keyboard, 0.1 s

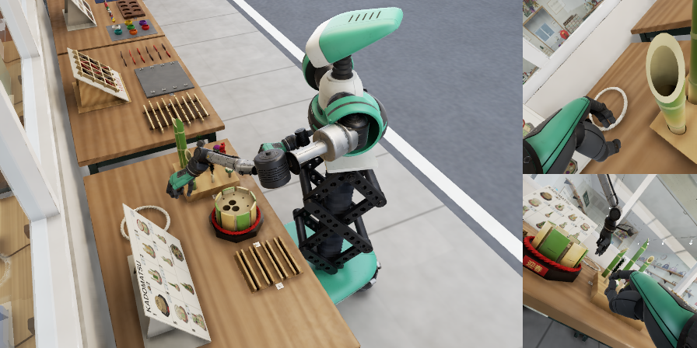R -8 1167 1316, -55 81 -22, -75 -59 -29, 0, tips 33 78 95, 29 110 121, 6 40 64, -10 37 59, -22 38 54. L -301 1124 1120, 0 100 1, 100 0 9, 28, tips 15 -25 125, 23 -68 126, 6 -68 125, -10 -41 66, -21 -39 60. Base. Camera 1241, 0 67 74, 100 0 0

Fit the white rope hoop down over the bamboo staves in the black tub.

L> a16 f10 s10 q1 x1
